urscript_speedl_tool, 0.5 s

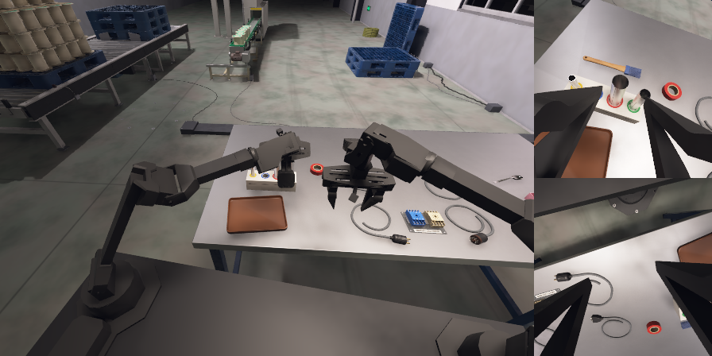R 204 432 382, 3 100 5, -99 3 13, 66. L 49 449 631, -4 66 75, 100 2 3, 43. Camera 664, 0 67 75, 100 0 0

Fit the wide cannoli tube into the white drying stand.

halt
